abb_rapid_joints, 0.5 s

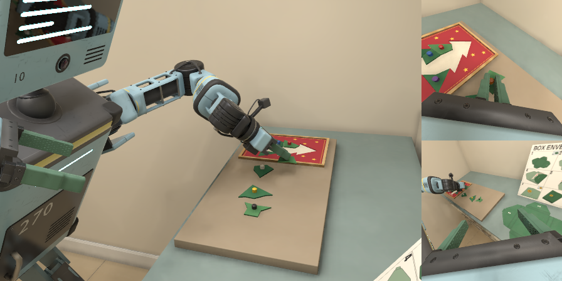R joints 107 54 -13 143 -80 89 43, 352 -169 297, 58 64 -50, 73 -68 -3, 110. L joints 143 68 -114 125 -136 85 95, 548 411 78, 64 44 -63, 57 -82 0, 11. Torso joints 350. Base. Camera 727 -542 522, -35 85 -38, 93 36 -5
T_ROB_R: MoveAbsJ [107.5,53.7,-13.5,143.5,-80.4,88.8,42.7], vmax, fine, tool0;
T_ROB_R: g_MoveTo 110.0;
T_ROB_L: MoveAbsJ [143.3,68.4,-114.2,125.1,-136.4,85.0,95.3], vmax, fine, tool0;
T_ROB_L: g_MoveTo 11.0;
Set_torso [350.2];
Set_base [0.0,0.0,0.0];

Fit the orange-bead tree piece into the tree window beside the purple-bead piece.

T_ROB_R: MoveAbsJ [107.6,53.7,-13.5,143.4,-80.4,88.9,42.7], vmax, fine, tool0;
T_ROB_L: MoveAbsJ [144.1,63.3,-115.9,119.4,-130.8,98.9,109.6], vmax, fine, tool0;
T_ROB_L: g_MoveTo 0.0;
Set_base [-0.2,0.2,0.0];
